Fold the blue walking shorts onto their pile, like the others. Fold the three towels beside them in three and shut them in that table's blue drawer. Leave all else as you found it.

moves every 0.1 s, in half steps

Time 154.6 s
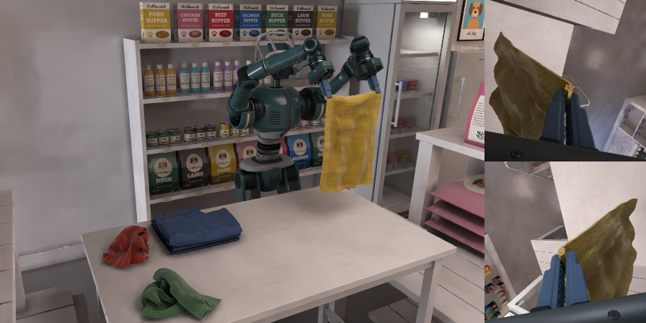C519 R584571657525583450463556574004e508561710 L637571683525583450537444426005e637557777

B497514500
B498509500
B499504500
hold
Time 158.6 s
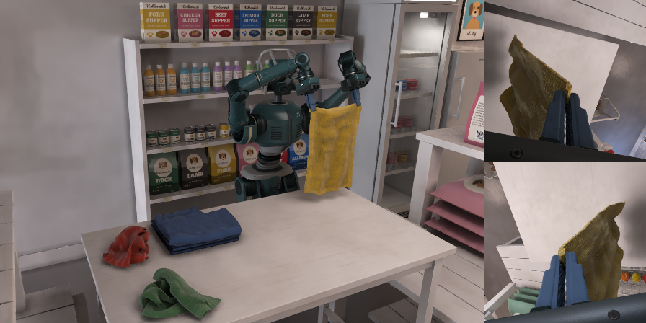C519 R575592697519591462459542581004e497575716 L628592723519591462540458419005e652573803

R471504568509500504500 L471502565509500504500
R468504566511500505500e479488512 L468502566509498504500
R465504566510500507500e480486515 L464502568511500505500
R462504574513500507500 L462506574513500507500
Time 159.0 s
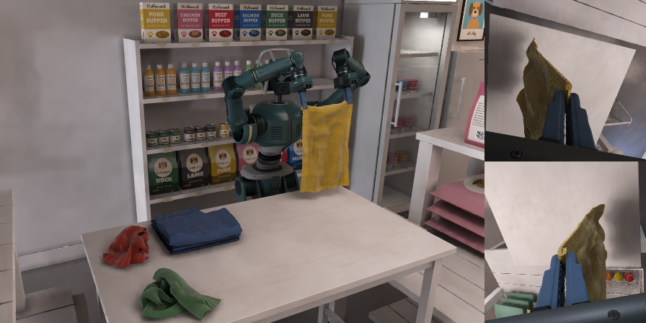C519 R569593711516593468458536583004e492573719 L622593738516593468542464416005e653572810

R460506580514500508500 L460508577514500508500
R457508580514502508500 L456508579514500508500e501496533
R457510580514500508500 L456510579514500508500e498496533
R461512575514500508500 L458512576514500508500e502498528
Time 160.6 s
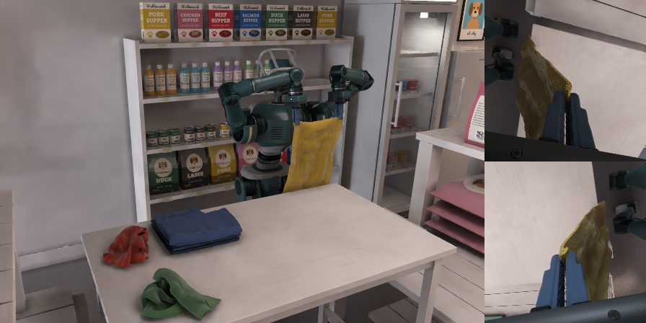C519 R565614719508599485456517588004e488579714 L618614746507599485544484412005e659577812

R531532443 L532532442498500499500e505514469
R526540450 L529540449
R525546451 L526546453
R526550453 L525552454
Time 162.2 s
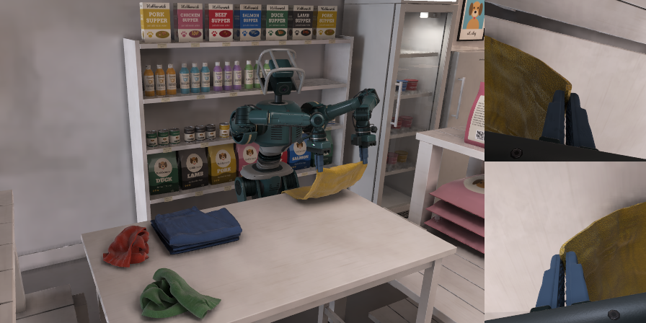C519 R585655678508599485456517588004e506601700 L638655705508598485544483412005e661595784

R525550454 L525550454
R525550454 L525550454
R525550454 L525550454
R524552453 L523550455
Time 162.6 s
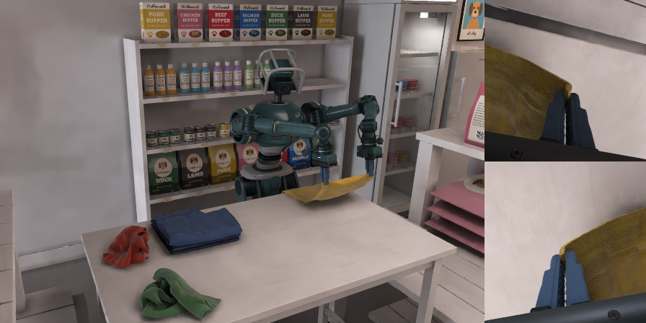C519 R590665668508599485456517588004e513608698 L643665695508598484544483412005e658602776

R523550455 L523550457
R521546461 L521546461
R519540467 L519540467
R514530473 L514530473
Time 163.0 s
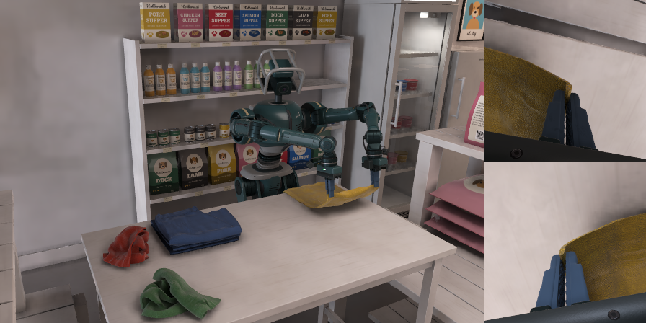C519 R594675660508599485456517588004e520615698 L647675687508598484544482412005e655610769

R508520481 L510522483
R504510491 L504510491
hold
hold
hold
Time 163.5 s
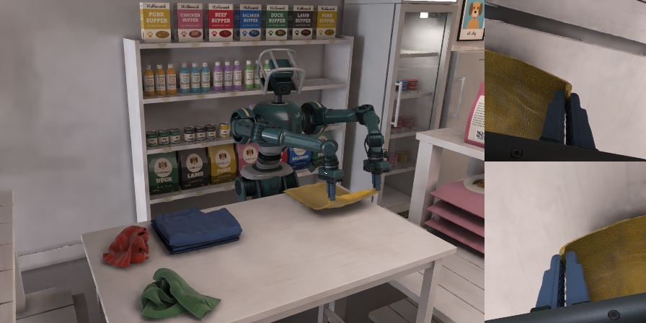C519 R595677658508599485456517588004e523617699 L648677685508598484544482412005e654612767

R504498491496500499500 L505500493498500499500
R509498484492500497500 L509500484493500495500
R515500476487500493500 L513500475487500493500e495494497
R516502470484500491500 L516500470486500492500
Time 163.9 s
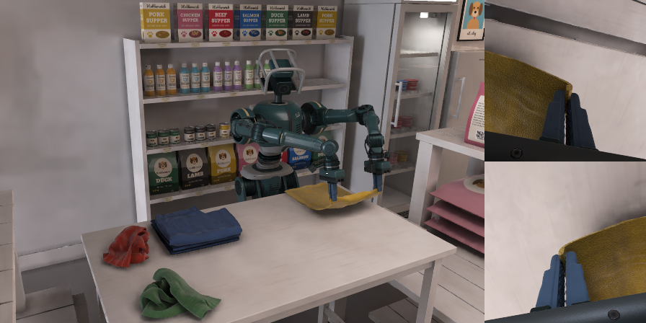C519 R597676655510597480457523587004e523617699 L650677682510597480543477413005e653612767

R517500466484500491500 L517498466484500491500
R516500467484500491500 L517500466484500491500
R515500472486500492500 L515500472486500492500
R511500478489500495500 L511500481489500495500
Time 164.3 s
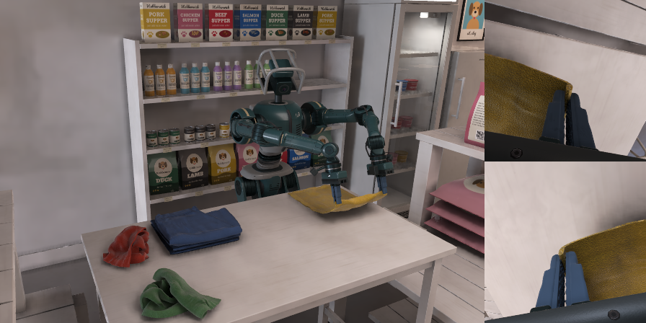C519 R600677649515594469458534584004e524618699 L653677675516594470542466416005e652613765

R505498489 L505500489492500497500
R502500497497500498500
hold
hold
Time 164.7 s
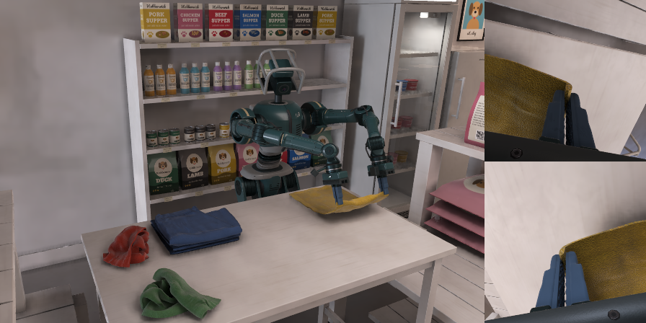C519 R601677647517593466459538583004e524618699 L654677674517593467542463417005e652613765

hold
hold
R497496505 L498496506
R493494513 L493494513
R488492521502500501500 L489494522502500501500
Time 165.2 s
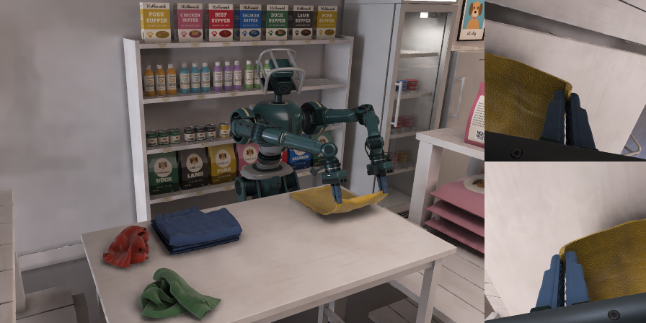C519 R600676649517593467459537583004e523617699 L653676676517593467542463417005e653612767

R485494528e478480497 L486492527
R483494534502500501500e475476497 L484492533502500501500
R479496539503500502500 L480494535502500501500
R479496539 L480498538503500502500
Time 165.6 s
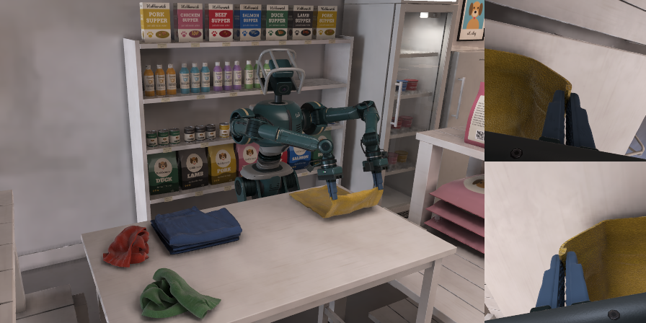C519 R596675656516594468458535584004e518613698 L649675683516593468542464417005e656608771

R479498539503500502500 L480500538
R480502538 L480502538
R479506539501500498500 L479504537
R480512538500500497500 L479512537498500499500
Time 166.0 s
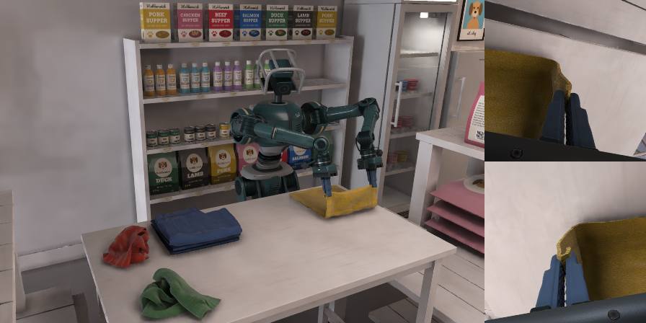C519 R592675664516594469458535584004e512611697 L645675691515594469542465416005e660606776

R480516538498500499500 L479516537
R480522538497500500500 L482522536498500499500
R482524536 L483524534497500498500e508492516
R483526534497500498500 L481524533e507492515
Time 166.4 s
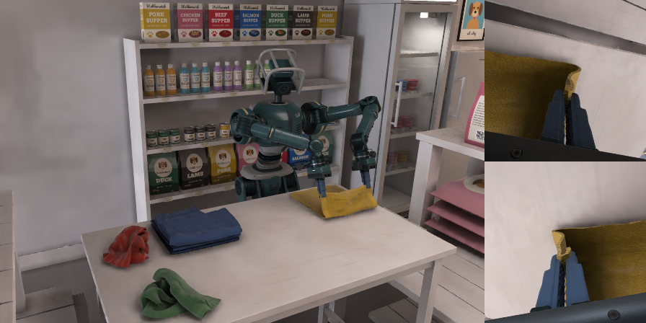C519 R588680672516593467459537583004e507610697 L642680698517593467542463417005e662604780

R483524534 L481524533497502500500e508496513
R481526533497500498500 L483526534496500499500
R482526532 L484528533
R484530533497500498500 L484530530497500498500e511518508
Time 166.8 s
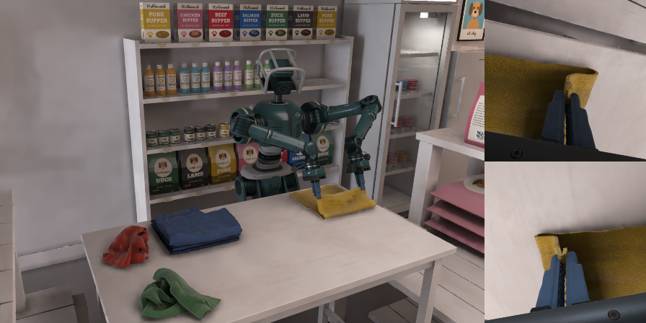C519 R585685679518592465459539582004e504611697 L638685705517592465542461418005e664604783

R484532530 L485532528497500498500e517530510
R485534528497500498500 L485534528497500498500
R487532525 L485532524496500499500
R489532522497500500500 L488532521
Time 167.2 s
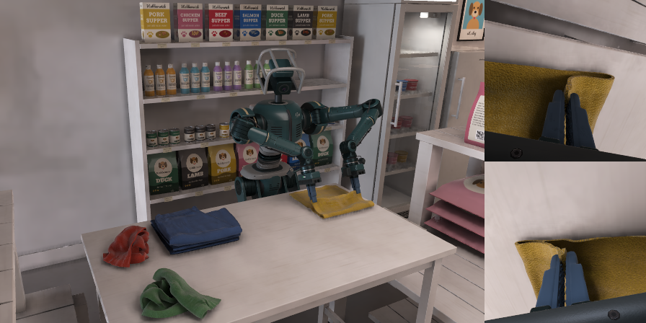C519 R582692685519591463460541582004e503613696 L635692711519591462541458419005e667609784

R490528517 L490528517498500499500
R493522513498500499500 L493522513
R496516509 L497516508
L498510503
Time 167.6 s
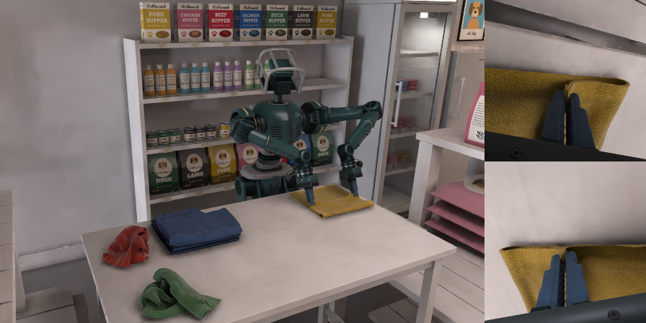C519 R581697687519591462460542581004e503615695 L634697713519591462541458419005e667611783

R500504500 L499504502
hold
hold
R499498502502500501510 L500498500500500500510
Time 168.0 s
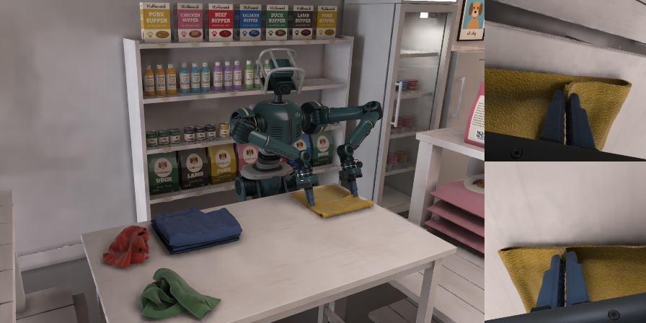C519 R581697687519591462460542581007e503616695 L634697713519591462541458419005e667611783

R499498502502500501513 L500498500502500501513
R499498502503500502500 L499498502503500502500
R497498505505500503513 L498498506505500503515
R495498511508500503500e499492502 L496498509508500503500
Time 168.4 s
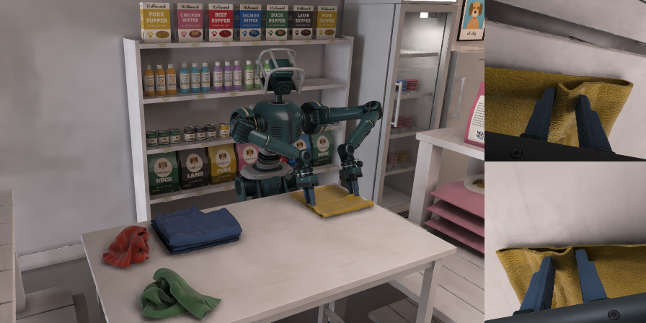C519 R580696688517592465459539583030e503615696 L634696714517592465542461418030e667611784

R493498517508500503509e500488503 L491498516509500504509
R486498527511500505500e494494501 L486498527511500505500
R480496538514500508500e494496501 L482498536514500508500
R478494541514500508500 L479496539514500508500
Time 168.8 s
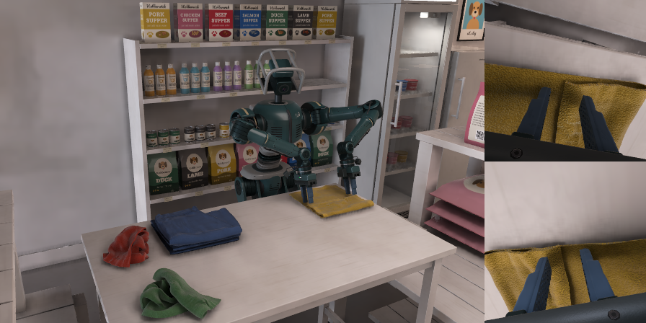C519 R577696694513595473458530586035e502614696 L631696720513595473543470415035e667610785

R479490539513500507503 L479490539511500505500
R480482538511500505500 L482482539509500504500
R483474534507500505500 L484474536508500506503
R483470534507500505500 L486470534508500506500
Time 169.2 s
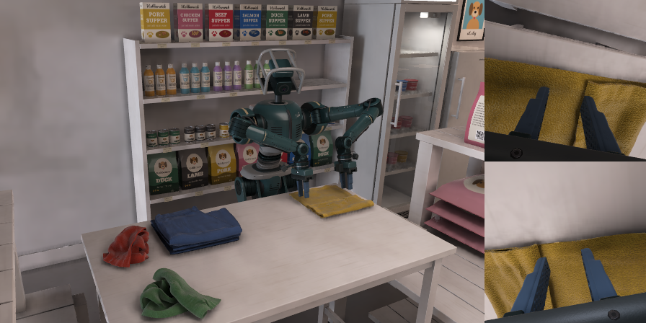C519 R573692702510597479457523587038e500612696 L627692728510597480544477413038e669608788

R484472533508500503500 L486472537508500503500e502478518
R483478534508500503500 L484478536508500503500
R482488536507500505500 L484488536508500503500
R480496538505500503500 L483496537505500503500
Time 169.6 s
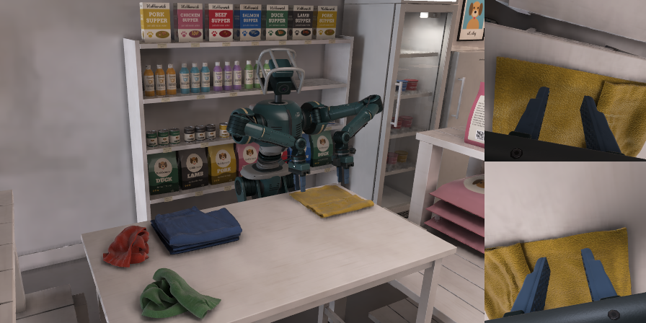C519 R570688709508598484456517588038e498609697 L624688736508599485544483412038e669605792

R480500538503500502500 L482500539503500502500
R479502539503500502500 L481502540
R480504538e499492502 L480504538502500501500
R482508536502500501500 L482508536503500502500
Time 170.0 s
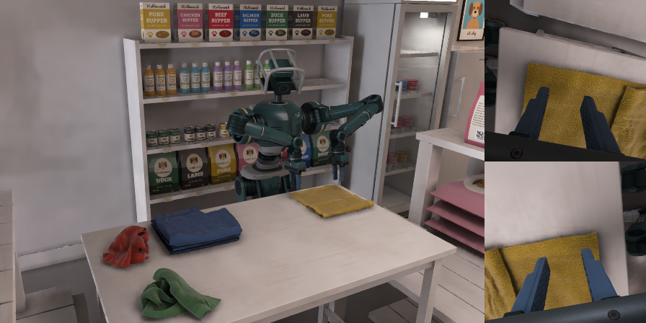C519 R566689717507599486456516588038e497608697 L620689744507599486544484412038e671605794

R484508533502500501500 L485510531e499496502
R489508526 L489510526e499494502
R492508519503500500500 L492506519
L496504509502500501500
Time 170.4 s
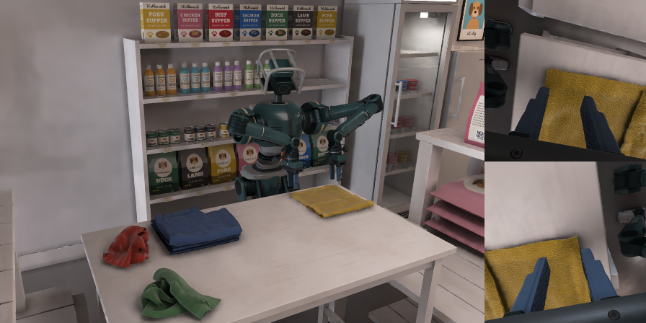C519 R564690723507599487456514589038e498608697 L618690749506599487544485411038e671604795

R499502502502500501500
hold
R500500500
hold
R500504500 L499504502
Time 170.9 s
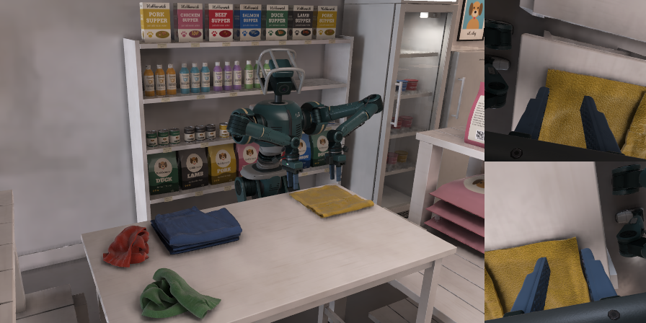C519 R564690723506599488456514589038e498609697 L618690749506599487544486411038e671605795

R500510500 L499510502
R502516501 L499518504
R502520501500500500497 L501522506500500500496
R502524501 L500524507
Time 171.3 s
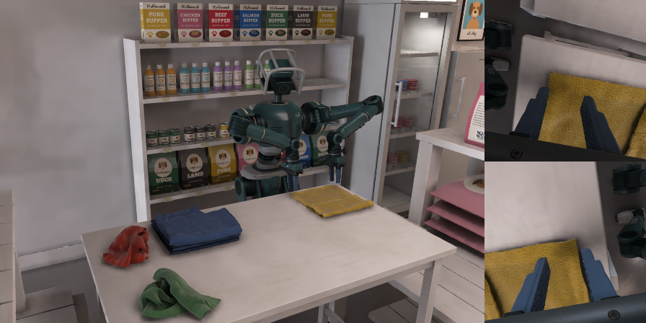C519 R564693723506599488456514589036e499610697 L618693750506599487544486411038e671606794

R500524500500500500497 L500524507500500500495
R502524501 L500522507
R502522501 L500522507e507524500
R502518501 L501518506
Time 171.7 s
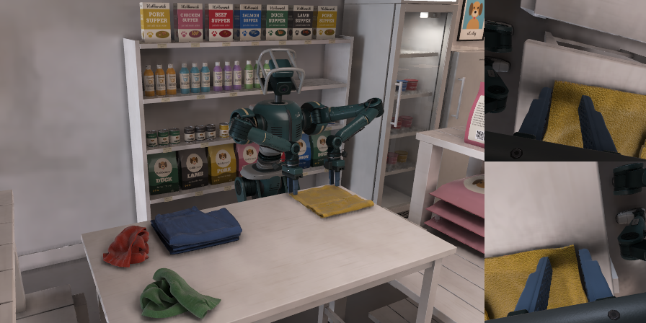C519 R564698723506599488456514589033e501614696 L618698751506599487544486411033e672610793

R501514498 L502514504
hold
R500502500 L500502500
hold
hold
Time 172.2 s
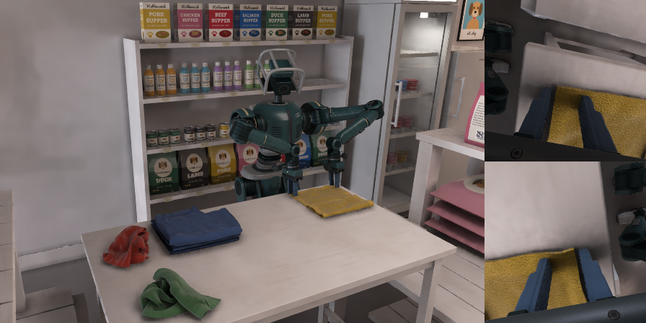C519 R564700723506599488456514589033e501615696 L618700752506599487544486411033e672612793

R501500498500500500495 L501502498500500500495
R502502497500500500491 L502504497500500500491
R502504497 L503504495
R501504496500500500496 L502504494500500500496
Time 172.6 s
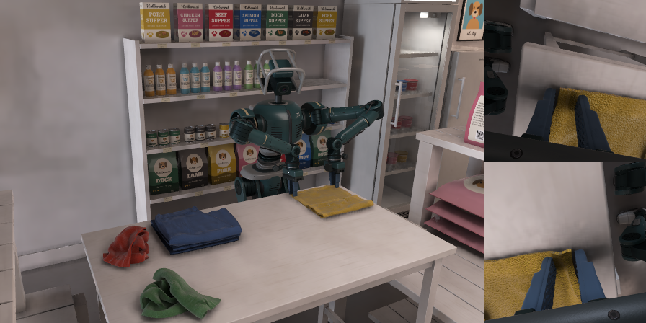C519 R565701722506599488456514589024e501615696 L619700751506599488544486411024e672612793

R502502494 L502504494
R502502494500500500496 L502502494500500500495
R503502495 L503502492
R503502495500500500495 L503502495500500500495
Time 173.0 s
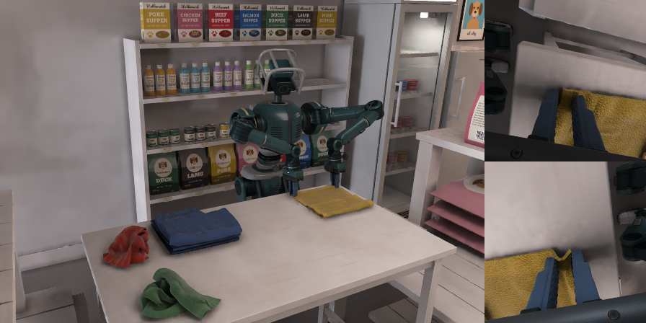C519 R565701721506599488456514589017e501615696 L619701750506599488544486411017e672612793

R503502495 L503502495
R501502496 L503502495
hold
hold
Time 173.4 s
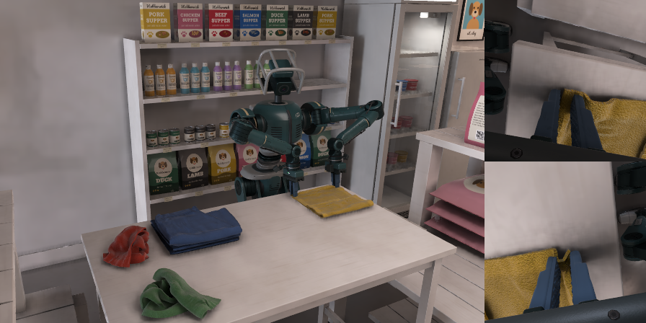C519 R565701721506599488456514589013e501615696 L619701749506599487544486411014e672612793

R501502498500500500494 L500502500500500500493
R501502498500500500494 L500502500500500500493
hold
hold
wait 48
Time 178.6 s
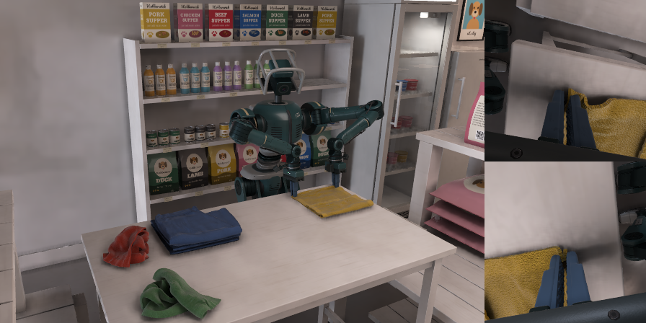C519 R566700720507599488456514589006e501615696 L619700749506599487544486411005e672612793

R500496497 L501498498
R501490496 L502490497
R503480492e498482503 L505480493
R505472489 L505472489
